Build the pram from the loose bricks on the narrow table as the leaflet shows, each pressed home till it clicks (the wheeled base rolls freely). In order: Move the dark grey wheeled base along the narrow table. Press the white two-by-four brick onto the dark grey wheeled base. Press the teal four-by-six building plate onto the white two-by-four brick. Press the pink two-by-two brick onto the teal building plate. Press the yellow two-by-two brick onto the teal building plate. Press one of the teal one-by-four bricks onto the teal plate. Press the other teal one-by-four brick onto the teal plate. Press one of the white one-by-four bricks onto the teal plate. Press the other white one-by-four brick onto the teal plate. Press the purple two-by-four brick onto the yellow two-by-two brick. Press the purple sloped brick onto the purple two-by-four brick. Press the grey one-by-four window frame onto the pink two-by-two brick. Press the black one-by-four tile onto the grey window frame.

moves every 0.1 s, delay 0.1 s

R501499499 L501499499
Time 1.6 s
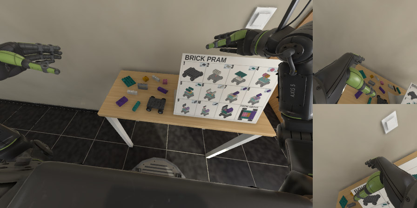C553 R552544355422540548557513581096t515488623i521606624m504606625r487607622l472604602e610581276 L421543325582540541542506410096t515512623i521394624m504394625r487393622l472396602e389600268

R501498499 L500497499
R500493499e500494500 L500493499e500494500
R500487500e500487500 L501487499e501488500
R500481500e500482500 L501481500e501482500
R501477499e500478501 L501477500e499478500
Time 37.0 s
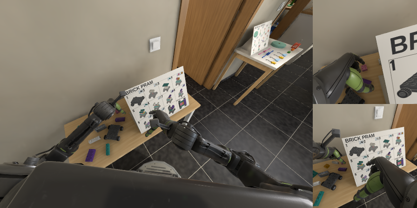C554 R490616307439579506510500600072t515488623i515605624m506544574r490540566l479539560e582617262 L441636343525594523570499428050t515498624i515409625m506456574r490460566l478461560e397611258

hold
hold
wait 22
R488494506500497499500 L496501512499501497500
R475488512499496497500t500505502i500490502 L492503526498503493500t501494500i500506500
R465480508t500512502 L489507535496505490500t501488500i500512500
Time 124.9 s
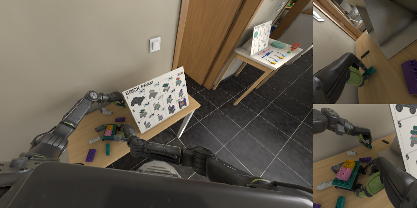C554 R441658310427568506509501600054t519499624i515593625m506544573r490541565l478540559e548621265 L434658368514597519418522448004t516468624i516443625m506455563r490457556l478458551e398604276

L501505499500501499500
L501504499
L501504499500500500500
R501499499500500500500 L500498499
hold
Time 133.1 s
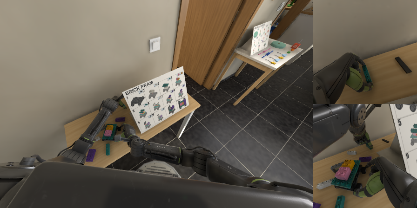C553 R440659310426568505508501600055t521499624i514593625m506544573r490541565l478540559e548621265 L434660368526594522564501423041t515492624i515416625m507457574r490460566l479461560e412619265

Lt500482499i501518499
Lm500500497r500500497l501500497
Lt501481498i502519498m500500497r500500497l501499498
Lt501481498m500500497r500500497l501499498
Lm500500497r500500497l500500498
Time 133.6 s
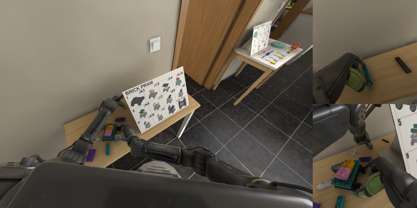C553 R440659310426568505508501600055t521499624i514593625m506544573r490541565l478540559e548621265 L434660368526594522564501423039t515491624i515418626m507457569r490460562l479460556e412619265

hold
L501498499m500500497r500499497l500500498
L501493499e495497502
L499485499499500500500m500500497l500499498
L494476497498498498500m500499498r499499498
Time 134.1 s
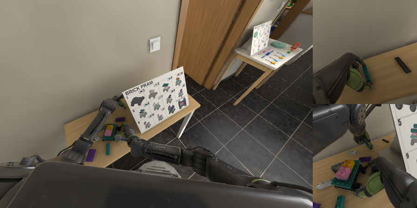C553 R440659310426568505508501600055t521499624i514593625m506544573r490541565l478540559e548621265 L434659367526594522564501423039t515490624i516418626m507457565r491459558l479460553e411618265

L488470492497496497500
L483472479496499496500
L478477466496504497500m500499499r500498499l500499499
L481484457498510498500
L488489454501515500500
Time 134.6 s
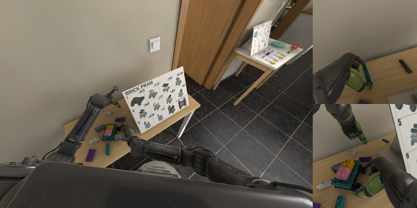C554 R440659310426568505508502600055t521498624i514593625m506544573r490541565l478540559e548621265 L426645357531594517562493422039t515490624i516418626m507455563r490458556l478459551e398613256

L495491457503517502500
L499490462503518502500
L503487466503518501500
L508483470503518501500
L514480473502518501500
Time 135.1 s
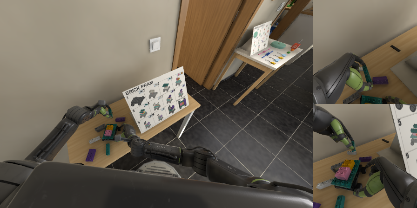C553 R441659311427568505508501600055t521498624i514593625m506544573r490541565l478540559e548621266 L424639335533594512535499406039t515490624i516418626m507455563r490457556l478458551e383599236

L518479473501518501500
L518488466500518501500
L516500461500517501500
L511509466500512500500
L506513476500508499500
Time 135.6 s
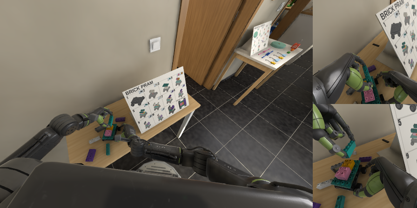C553 R441659311426568505508501600055t521498624i514593625m506544573r490541565l478540559e548621266 L432634317533594503503502400039t515490624i516418626m507455563r490457556l478458551e378587225

L503509488t503481498i501518497
L501503497499501500500
hold
hold
hold
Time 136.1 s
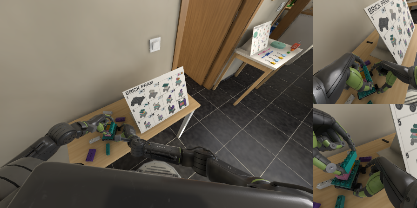C553 R441659311427568505508501600055t521498624i514593625m506544573r490541565l478540559e548621266 L433637312534594501498501400039t517490624i515418625m507455563r490457556l478458551e378586222

L501500501t500481498i501518498
L501501502
hold
hold
hold
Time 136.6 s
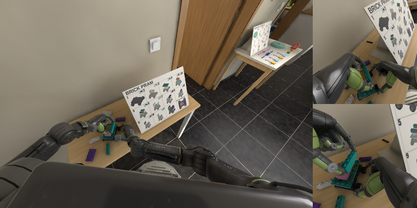C553 R441659311427568505508501600055t521498624i514593625m506544573r490541565l478540559e548621266 L433637313534594500498501400039t516490624i514418625m507455563r490457556l478458551e378587223

L500501500500501500500
L500504500
L500510500
L501513501t499481498
L499512501
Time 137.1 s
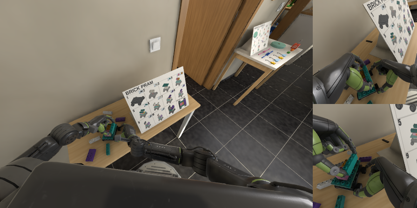C553 R441659311427568505508501600055t521498624i514593625m506544573r490541565l478540559e548621266 L433641313534594500497501400039t516490624i514418625m507455563r490457556l478458551e378587223

L496508500
L497507500
L499507500
L500505501
hold
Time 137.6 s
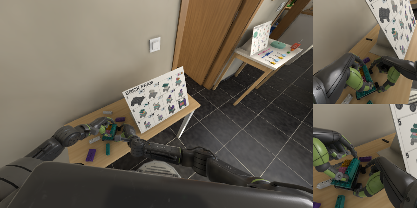C553 R440660311427568505508501600055t521499624i514593625m506544573r490541565l478540559e548621266 L432645313534594500497501400039t516490624i515418625m507455563r490457556l478458551e379588222

hold
L499501498t499472496i503527496
L499500495t500467494i504532493
L500500494i504533493
L500500495t499468493
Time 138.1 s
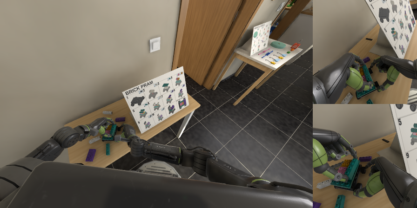C553 R440660310427568505508502600055t520498624i514592625m506544573r490541565l478540559e548621266 L432645311534594500497501400038t516489625i516417625m507455563r490457556l478458551e379588220

Rt495505501 L500500500
Rt495506501i501499501m500500499 L500500504
Rt495507501i500498501r500500499l501500499 L500500507
Rt495509501i500495501m500500498r500500498 L500500508
Rt496511501i501492501m500500497r500500497l500500498 L500500503
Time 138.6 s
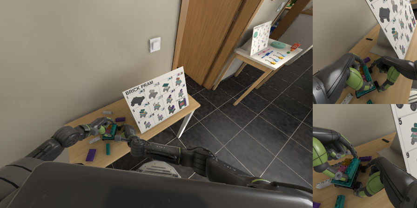C553 R441660311427568506509501600054t519499624i514593626m506544572r490541564l479540558e548621265 L432645313534594500497501400039t516489624i516417626m507455563r490457556l478458551e379588222

Rt496511501i501490501m500500497l500500498 L501500497
Rt497513501i501488501m500500497r500500497l500500498 L501502496
Rt498514500i501488500m500500497r500501498l500501498 L501504496
Rt498516500i501487500r500501498l500501498 L501508496
Rt499517500i501486500m500500498r500501498l500501498 L501511496
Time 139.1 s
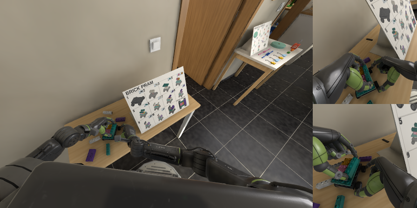C553 R441660311427568506509501600054t518499624i515593625m506544567r490541560l478541555e548621265 L432645313534594501497502400038t516489624i516417625m507455563r490457556l478458551e380588221

Rt499518501i501484501m500500498r500501498l500500498 L501512496
Rm500501498r500501498l500501498 L501510496
Rt498516501i500486501m500501498r499501498l500501498 L501510496
Rm500501498r499501498 Lt501469494
Rt499519500i501483500
Rt499520500i501482500m500500499
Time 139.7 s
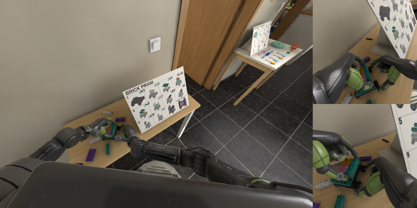C553 R441660311427568506509501600055t518499624i515593626m506545564r490543557l478542552e548621265 L432647313534594502497503400038t517488624i516416625m507455563r490457556l478458551e380589221

Ri501481500m500500499
Ri501482500r500500499l500500499
Rt500518500i501483500
hold
Rt500517501i501485501 L501508496t500471495i501532494
Rt499516501i500486501 L501503496t500475496i501529495
Rt499515501i500487501 L501498496t500482498i501521498e496494501
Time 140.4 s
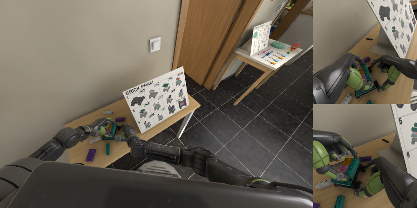C553 R441660311427568506509501600055t519499624i515592625m506545563r490543556l478542551e548621265 L432646312534594502497503400038t517488624i515416625m507455563r490457556l478458551e380588221

Rt499516500i500487500 L501498497t500494500i501508500
Rt500520500i501484500l501500500 Lt500501500i501500500
Rt500521500i501483500 Lt501503499i501498500
Rt499518500i500484500 L502499498t501505499i501497500
Rt499515501i500486501 Lt500510500i500494500m500501505r500502504l500502504
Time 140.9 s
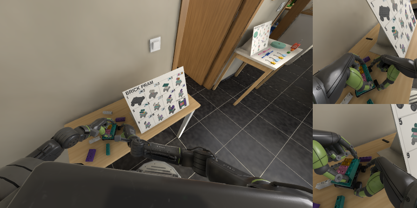C553 R441660311427568506509501600054t519500624i515592625m506545563r490543556l478542551e548621265 L432646311534594500497502400042t517490624i516411625m507455563r490457556l478458551e379587221

Rt498512501i500488501 Lt498507500i499495500m500502507r500501504l500501503
Rt498509501i500490501 Li499496500m500501508r500502507l501502506
Rt498504500i500499500 L501498500i499499500m500500506r500500504l500500503
R501498501t499498500i500507500 L501492500m500500504r500500503l500500503
R501493501t499495499i500510499 L500484501500501500500i500502500m500500503r500500502l500500502
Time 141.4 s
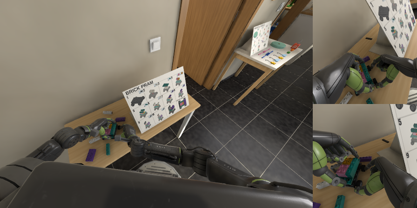C553 R441660311427568506509501600045t521505625i514584626m506545563r490543556l478542551e549621266 L432645311534594500497501400053t515498624i515404625m507456572r490459563l478460557e379587221

R504486500t499493499i500510499 L498475504501504502500i500504500r500500502
R508479499t498493500i500506500m500499503r500499502l500499501 L496468508501507503500t500492500i500507500r500501503l501501502
R514472500t497496500i500503500m500499507r501497503l501497503e514496509 L494462512502511504500t500486500i500514500r500501502e484474518
R516467500t497499500m500498507r500498506l500499504e516494512 L492458515502515505500t500486500i500514500e488480518
R511469500t497501500m500499507r500499504l500499503e510494510 L491459515503517506500t500488500i500513500e493490516
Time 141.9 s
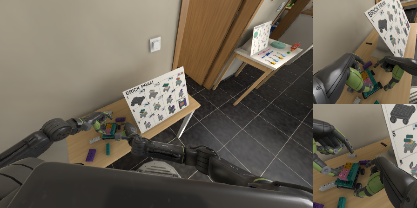C553 R445649311427568506509500600058t518497624i514596626m506544568r490540558l478540553e555619269 L429629315530596498484503401037t515488624i515416625m507457574r490460566l479461559e372576228

R504472500i501500500m500500505r500500503l500501504e502495508 L490460513503517506500t500491500i500512500e495493514
R500470499r500500502l501499504e498495509 L489462507503516505500t500500501i500503500
R500467498r500500502l501499504e496494511 L490465501503516505500t500494499i501507499m500500498r500500498l500500498
R501470499r500500502 L490472489502517506500t500498500i500502500m499500500r499500500l500499500
R501477499r500500502 L491480477503516506500t500499500i500501500r500500501l500500501
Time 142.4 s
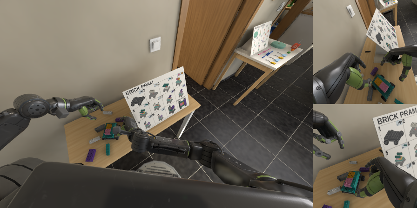C554 R447633310427568506509501600057t515498624i515596626m506544574r490540563l479539559e555616273 L423609319519598496454506412020t515478624i516430625m507456573r490460565l479461559e370573232

R500487499r500500502 L495493468505515505500t500494499i500506499m500500499r500500499l501500500
L498506465508514505500t500501500i500499500m500500501r501500500l501500500e520526463
R501499499 L500515469509513505500t500495499i500505499m501500500r500500499l500500499e526533463
L502519474510513504500t500502501i500498501m500500501r500500501l500500501
L504523478510513504500t500495500i500504500m500500499r500500499l500500499
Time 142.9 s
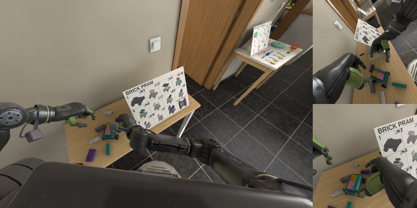C553 R447629311427568506509501600057t515498624i515596626m506544574r490540566l479539559e554616274 L420610304509599506431511428015t515474624i516433624m507457574r490460565l479461559e381586214

L505527480510513505500t500502501i500498501m500500501r500500501l500500501e530520470
L506532482509513505500e533523475
L508535484507513506500l500500501e528516479
L508538486506513508500i499499500
L509540487505513509500
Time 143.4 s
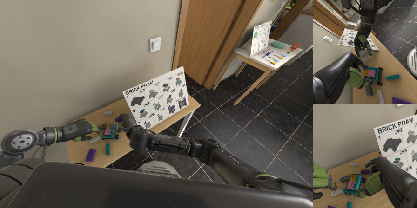C553 R447629311427568506509501600057t515498624i515596626m506544574r490540566l479539559e554616274 L423627294503598520415513449017t515476625i516431625m507457574r490460566l479461560e396595201

L509541488505513510500
L509538489504513510500
L507528491504511508500
L505518493503509505500
L502509496502505503500
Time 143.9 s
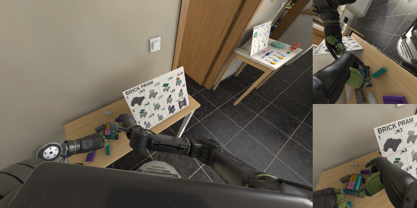C553 R447629311427568506509501600057t515498624i515596626m506544574r490540566l479539559e554616274 L426647288493595529405502470018t515476625i515430625m507457574r490460566l479461560e400595197

hold
hold
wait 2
L501498500
R501499501 L502498500
hold
